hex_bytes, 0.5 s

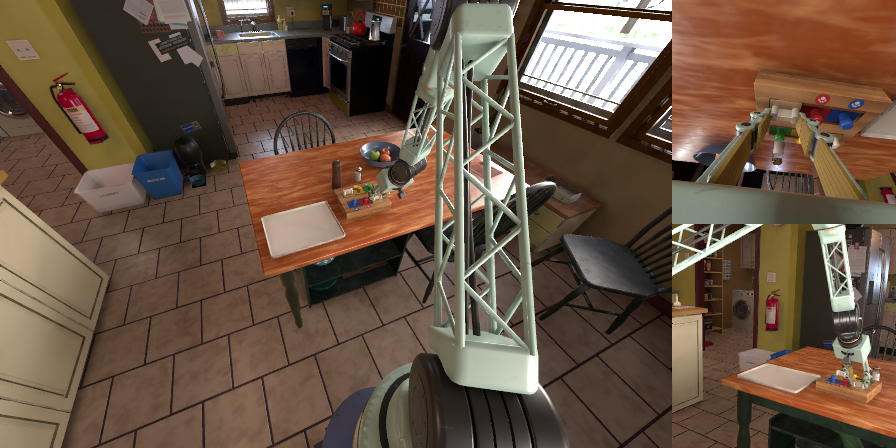R 203 761 952, -18 82 54, -95 0 -32, 51. Camera 838, 0 71 70, 100 0 0

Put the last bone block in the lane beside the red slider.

8038008047ED7F880CA56
